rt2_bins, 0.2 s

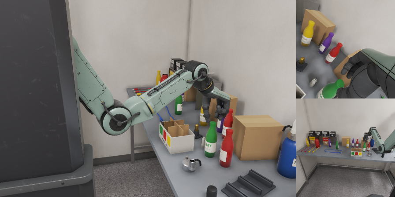R 245 -635 197, 2 -5 -100, 24 -97 5, 38, tips 20 28 149, 31 85 150, 8 85 150, -14 48 80. Base. Camera -533 -154 590, 92 -22 -33, -23 -97 0

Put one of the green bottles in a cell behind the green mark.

0 128 128 128 128 128 128 178 128 131 128 128 126 128 128 127 128 128 128 128 128 128 128
